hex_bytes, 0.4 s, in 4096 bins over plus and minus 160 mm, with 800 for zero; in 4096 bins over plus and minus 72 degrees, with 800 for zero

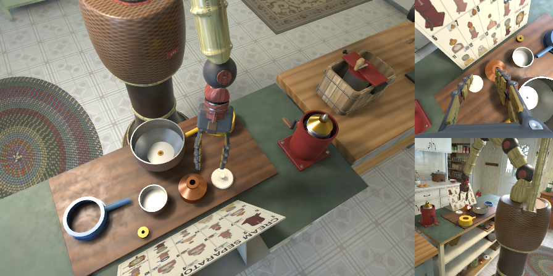R 31 731 374, -5 91 -41, -99 0 10, 58. Base. Camera 907, 2 85 53, 100 -3 0

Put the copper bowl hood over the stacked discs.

867A5AA687D380A8778F5800800800
